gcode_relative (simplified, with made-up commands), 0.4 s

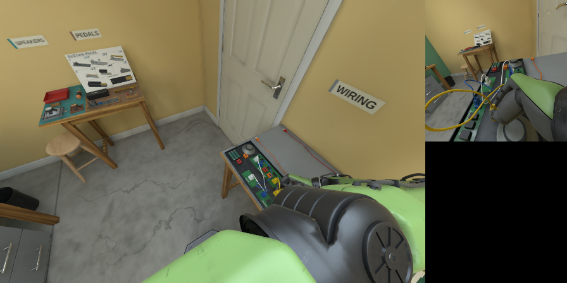R 170 -432 45, 2 74 -67, 100 -7 -4, 3, tips 15 34 124, 16 59 125, 7 45 62, -10 44 56. Base. Head -29 52. Camera 116 -35 720, 55 -30 -78, -48 -88 0

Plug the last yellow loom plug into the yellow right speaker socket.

G91 G1 X0.3 Y-0.3 Z-3.1 A-0.6 B0.2 C-0.5 S0.0
